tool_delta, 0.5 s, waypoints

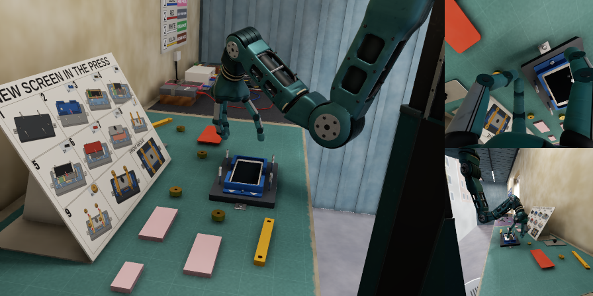R 32 332 931, 1 100 0, 34 -1 -94, 54, tips 0 -10 152, 74 43 152, -9 5 152. Base. Camera 408, 2 37 93, 100 -5 0

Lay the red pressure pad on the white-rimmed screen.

R491321526501500502501t500500500i500500500m500500500 B500500500
